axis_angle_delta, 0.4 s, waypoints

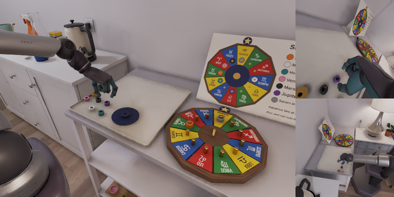R 436 187 65, 0 0 -100, 71 -71 0, 43, tips 15 18 125, 24 76 126, 6 75 125, -10 40 66, -22 39 59. Base. Camera 133 -420 462, 56 62 -55, 73 -69 -3

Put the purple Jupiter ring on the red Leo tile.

position: 0.0 0.1 -0.8; rotation: 0.88 0.35 0.33 0.2; gripper: 4.0; thumb: 0.0 0.3 0.0; index: -0.1 -0.3 0.0; middle: 0.0 -0.2 0.0; ring: 0.0 0.0 0.0; little: 0.1 -0.1 -0.1
base: 0.0 0.0 0.0
